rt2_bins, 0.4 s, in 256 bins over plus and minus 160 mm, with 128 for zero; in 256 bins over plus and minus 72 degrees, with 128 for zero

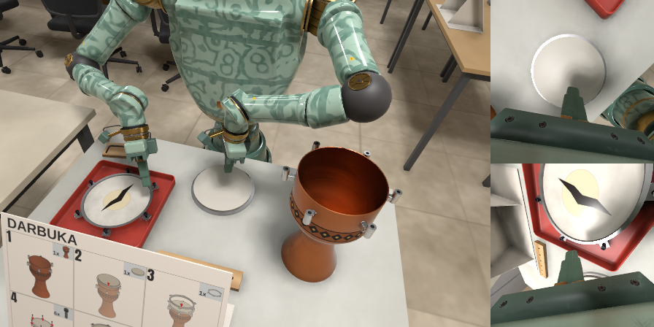R 438 -138 86, 43 27 -86, -78 -36 -51, 0. L 323 58 85, 5 -10 -99, -89 -45 0, 0. Base. Camera 896 220 732, -68 -13 -72, -25 97 5

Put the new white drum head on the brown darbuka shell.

0 93 176 128 137 116 119 255 106 188 127 128 129 121 255 128 128 128
